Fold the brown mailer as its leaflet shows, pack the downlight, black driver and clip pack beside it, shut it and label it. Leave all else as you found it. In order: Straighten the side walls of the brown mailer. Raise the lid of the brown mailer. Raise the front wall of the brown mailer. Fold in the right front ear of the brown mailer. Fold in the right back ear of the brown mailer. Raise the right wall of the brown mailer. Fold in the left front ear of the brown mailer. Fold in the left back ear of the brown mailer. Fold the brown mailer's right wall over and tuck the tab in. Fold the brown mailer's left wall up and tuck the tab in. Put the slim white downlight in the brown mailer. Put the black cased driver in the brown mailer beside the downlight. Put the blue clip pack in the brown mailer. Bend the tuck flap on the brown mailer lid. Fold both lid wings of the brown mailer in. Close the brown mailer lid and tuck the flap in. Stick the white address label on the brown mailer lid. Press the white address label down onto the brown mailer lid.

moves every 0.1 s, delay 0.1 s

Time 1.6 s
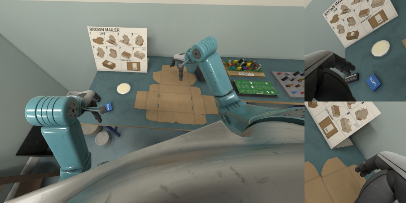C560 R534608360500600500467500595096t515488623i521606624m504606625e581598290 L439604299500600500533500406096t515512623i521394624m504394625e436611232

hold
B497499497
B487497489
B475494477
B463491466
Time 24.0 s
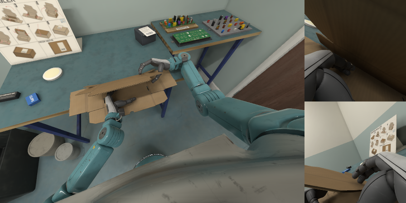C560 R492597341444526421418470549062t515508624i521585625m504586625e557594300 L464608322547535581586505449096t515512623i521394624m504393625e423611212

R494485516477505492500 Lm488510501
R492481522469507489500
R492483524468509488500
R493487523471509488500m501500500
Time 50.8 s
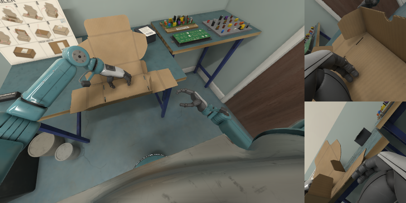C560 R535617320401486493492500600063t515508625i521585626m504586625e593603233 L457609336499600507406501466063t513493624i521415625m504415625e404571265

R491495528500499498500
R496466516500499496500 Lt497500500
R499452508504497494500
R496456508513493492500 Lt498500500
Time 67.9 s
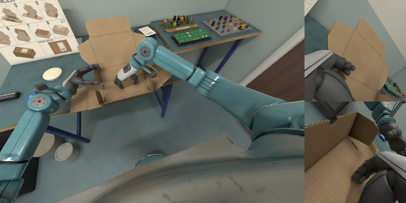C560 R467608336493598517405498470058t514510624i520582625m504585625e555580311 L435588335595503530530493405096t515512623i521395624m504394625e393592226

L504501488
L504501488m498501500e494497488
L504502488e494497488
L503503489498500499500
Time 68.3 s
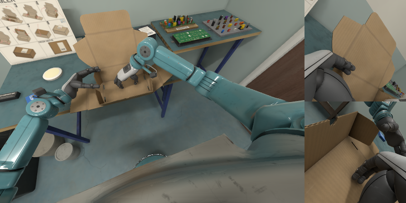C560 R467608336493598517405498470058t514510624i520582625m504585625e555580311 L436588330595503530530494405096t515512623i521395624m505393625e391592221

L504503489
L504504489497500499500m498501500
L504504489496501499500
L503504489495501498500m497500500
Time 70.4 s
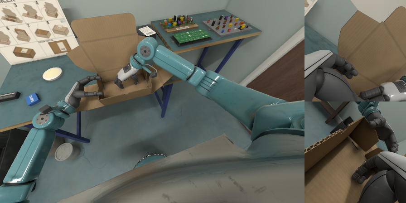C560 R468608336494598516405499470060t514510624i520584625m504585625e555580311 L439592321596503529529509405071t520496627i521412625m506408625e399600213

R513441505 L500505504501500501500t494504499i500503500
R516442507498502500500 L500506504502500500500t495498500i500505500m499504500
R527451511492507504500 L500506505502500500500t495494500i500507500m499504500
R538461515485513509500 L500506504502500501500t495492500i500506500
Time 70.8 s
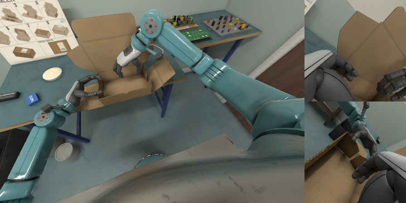C560 R473586338494599516404498471062t515509624i521585626m504586625e557570317 L439593323596503529529512405066t521495625i521415625m505414625e401601215

R546476519479517513500 L500505503t495494500i500503500
R549488520477519514500 Lt495497499i500499500m499499500
R549494520476520514500 Lt495500499i500497500m499498500
R549495519476520514500 Lt496502499i500496500m498497500
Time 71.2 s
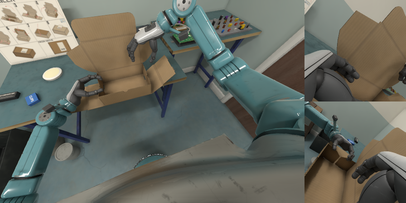C560 R488574344481598496402480492062t515508624i521585625m504586625e571571315 L439593324596503529529514405053t520487625i521420625m506417625e402601216

R549496519476520514500 Lt496504500
R548497518477520515500 Lt496505500i500497500
R544504516477520515500 Lm498498500
R540513514477519514500 Lt496504500
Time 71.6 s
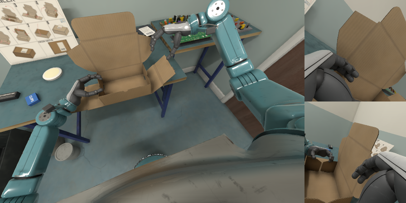C560 R511571351452583471414463535062t515508624i521585625m504586625e587576306 L439593324595503530529515405057t519487625i521416625m506416625e402601216

R534524511476519514500 Lt496504500
R528533508476520514500 Li500499500
R525539507476520514500e514523464 Lt496504500m499498500
R523540506478519514500e510521465
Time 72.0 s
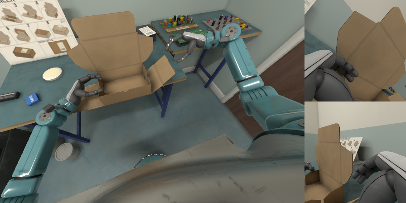C560 R525579356427558464438465570062t515508624i521585625m504586625e596584293 L439593324595503530529515405059t520489625i521414626m506415625e402601216

R520535505481517512500e505518470
R515527503485513509500
R508515501491507505500
R502506501
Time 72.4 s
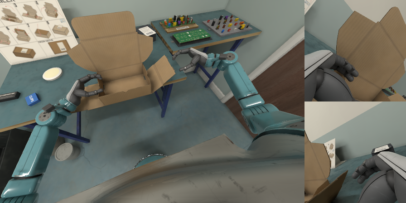C560 R533592358411534471463479590062t515508624i521585625m504586625e598592281 L438593324595503530529514405060t520490625i521414626m506415625e402601216

hold
hold
hold
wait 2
R500500499
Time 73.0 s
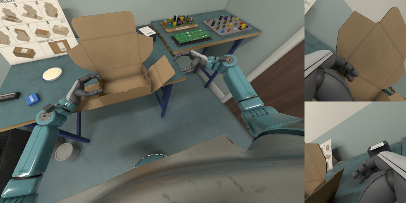C560 R533593358409532472465481592062t515508624i521585625m504586625e598593280 L438593324595503530529514405061t520490625i521414626m506414625e402601216

hold
hold
hold
R482513495
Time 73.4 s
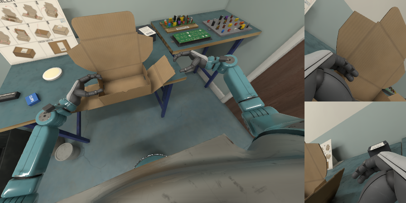C560 R533593357410532472465481592062t515508624i521585625m504586625e599593280 L438593324595503530529514405061t520490625i521414626m506414625e402601216

R466522490501500500500
R468510491509498499500
R480491496517496498500
R486484500524493498500
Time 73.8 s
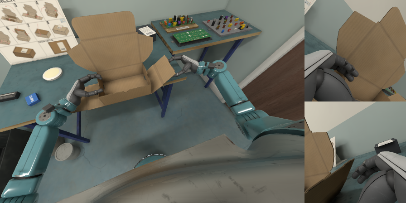C560 R523597354410535473463473589062t515508624i521585625m504586625e594597278 L439593324595503530529514405061t520490625i521414626m506414625e402601216

R486487501527492498500
R485489502529492498500
R484489502529492497500
R483490502529492497500
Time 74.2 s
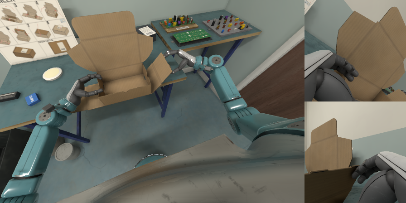C560 R517592355414548480452443567062t515508624i521585625m504586625e588598282 L438593324595503530529514405061t520490625i521414626m506414625e402601216

R482491501529492497500
R481492501529491498500
R480492501529491498500
R479493501529492497500i500501500
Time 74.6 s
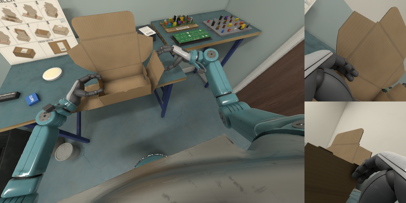C560 R510589356418556490444425537062t515508624i521585625m504586625e581598288 L438593324595503530529514405061t520490625i521414626m506414625e402601216

R480494501529492497500
R479495501528492497500
R479496499527492497500
R480497495518495496500
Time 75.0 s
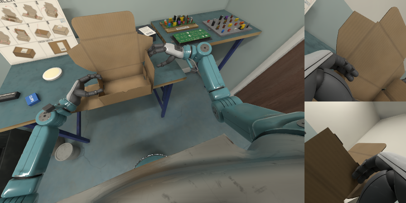C560 R501586356421561507439421491062t515508624i521585625m504586625e574596293 L438593324595503530529514405061t520490625i521414626m506414625e402601216

R482498491508498494500
R482499491503500491500
R480501492503500489500
R480505493504500489500
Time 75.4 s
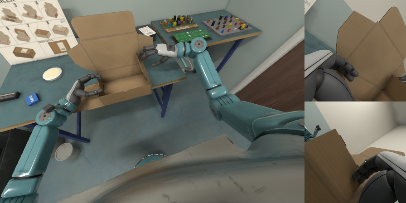C560 R494585354426566513433428480062t515508624i521585625m504586625e572595295 L438593324595503530529514405061t520490625i521414626m506414625e402601216

R480509494504500488500
R482513495504501488500i501503500
R485516496505501487500
R489519497506501487500
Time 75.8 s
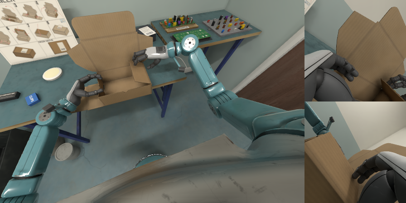C560 R486590351440578518421444476062t515508624i521585625m504586625e570593298 L438593324595503530529514405061t520490625i521414626m506414625e402601216

R493518498506501488500
R496513499
R498505500501500497500
Ri500499500
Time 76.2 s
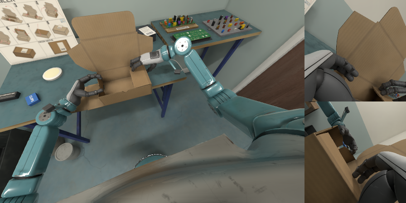C560 R484596350451584524414457474063t515508624i521587625m504586625e570593299 L438593324595503530529514405061t520490625i521414626m506414625e402601216

R500501501
R500502500t500504500i501500500m500497500
R498507499503501497500t500506500i500499500m500495500
R496512499507502493500i500499500
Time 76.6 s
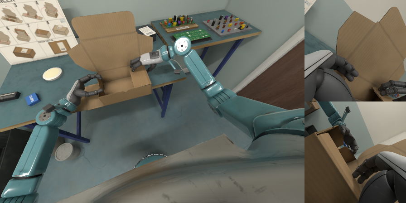C560 R484596350452584524413458474061t515510624i521587625m504584625e570592299 L438593324595503530529514405061t520490625i521414626m506414625e402601216

R496514498509502491500t500499500m500495500
R497513498509502491500t501499500m500495500
R499511499508502492500t501500500m501500500
R500510500508502493500t501508500i500495500m500499500
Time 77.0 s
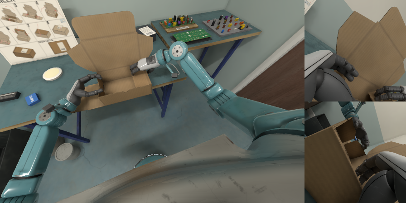C560 R483601350463585537408472472059t515509624i521587625m504579625e571593298 L438593324595503530529514405061t520490625i521414626m506414625e402601216

R501509500508501494500
R502508500507501494500t500508500i500495500m500498500
R502507501506501495500t501506500i500495500m500497500
R502507501505501495500t501505500i500495500m500497500
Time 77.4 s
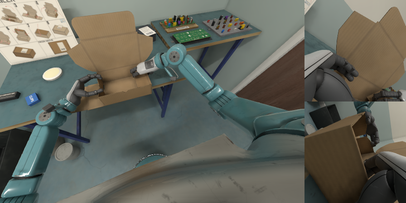C560 R484604350471584547406483471051t515515624i521583625m504579625e572593297 L438593324595503530529514405061t520490625i521414626m506414625e402601216

R502505501504500495500t501506500i500494500m500496500
R502504501504500495500t501507499i500494499m500496499
R502503501505500495500t500508499i500493500m500496500
R502502501505500495500t500508498i500492499m500495499
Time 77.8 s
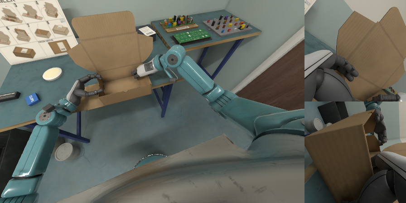C560 R485606350477582552405492471041t515521624i521578625m504574625e572593297 L438593324595503530529514405061t520490625i521414626m506414625e402601216

R502502501504500495500t501508499i500492500m500495500
R502501501504500495500t501509499i500492499m500495499
R502501501504500496500t501509498i500492499m500495499
R503501501503500496500t501510498i500491498m500495499
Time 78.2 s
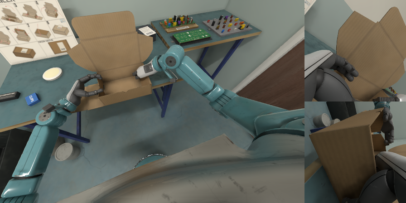C560 R487606351483580558404501471029t515527623i521572625m504569624e572593298 L438593324595503530529514405061t520490625i521414626m506414625e402601216

R502501501502500498500t500511497i500491498m500495499
R501500502501500501500t500511498i500491499m500495500
R502500502500500502500t500511497i500490498m500495499
R502500502499500502500t500513497i499489498m500494499
